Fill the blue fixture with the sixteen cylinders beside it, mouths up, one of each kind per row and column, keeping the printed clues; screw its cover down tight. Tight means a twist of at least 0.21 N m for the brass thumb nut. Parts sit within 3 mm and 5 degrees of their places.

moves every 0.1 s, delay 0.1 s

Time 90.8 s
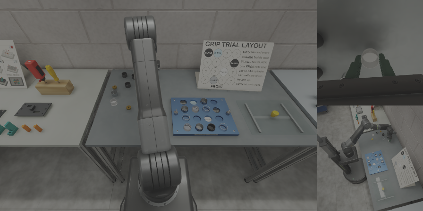C549 R488658451500600501600500500038e485549371 E500549

R544486475
R547493474
R548498474499500500500
R547499473
R547499473
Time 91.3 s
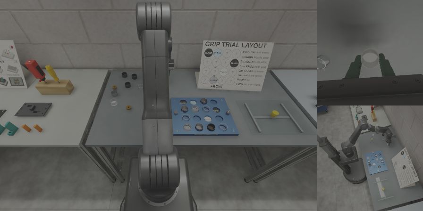C549 R513653438500600500600500500038e498539363 E500549

R547499472
R547499473
R547499473
R547499473
R547499473
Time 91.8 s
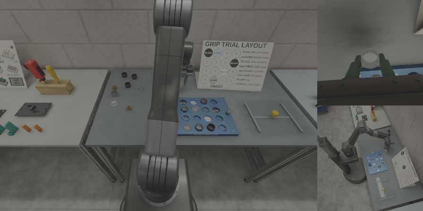C549 R541653422500600500600500500038e511535357 E500549

R547500473
R547500473
R546499474
R546499474
R546502473
